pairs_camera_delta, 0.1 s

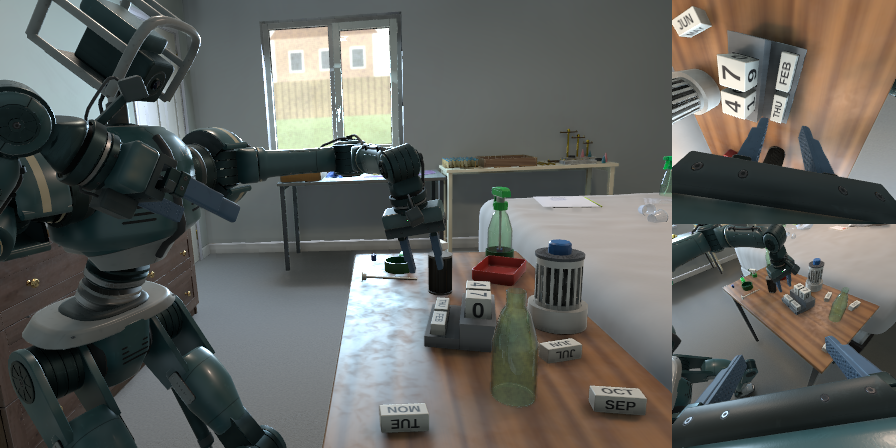R -167 -16 568, 61 39 69, 75 0 -66, 110. L 176 79 915, 29 90 32, -92 17 35, 43. Base. Camera 401, -5 -98 -20

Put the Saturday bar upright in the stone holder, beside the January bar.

R: position x=+0 y=+0 z=+0 | L: position x=-2 y=-6 z=-2 rotation rx=+0.0 ry=-0.1 rz=+0.7
